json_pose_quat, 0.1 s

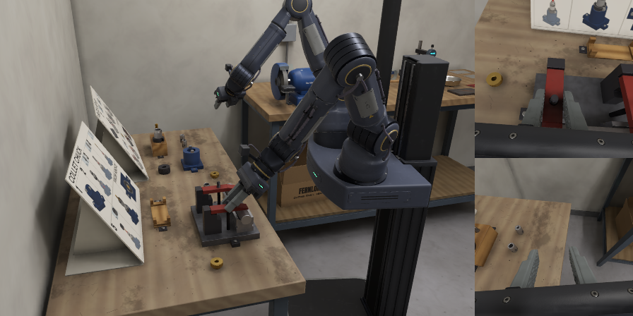R 473 -359 1046, 31 -66 -68, -91 -42 0, 42. L 475 285 952, 70 13 -70, 19 -98 0, 26. Base. Camera 510 1313 1542, -5 -91 -40, -100 6 0
{"right": {"position": [0.473, -0.359, 1.046], "rotation": [0.215, 0.774, -0.491, 0.338], "gripper": 0.042}, "left": {"position": [0.475, 0.285, 0.952], "rotation": [0.036, -0.918, -0.089, -0.385], "gripper": 0.026}, "base": [0.000, 0.000, 0.000]}

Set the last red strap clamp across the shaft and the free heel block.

{"right": {"position": [0.473, -0.360, 1.046]}, "left": {"position": [0.475, 0.284, 0.950], "gripper": 0.000}}
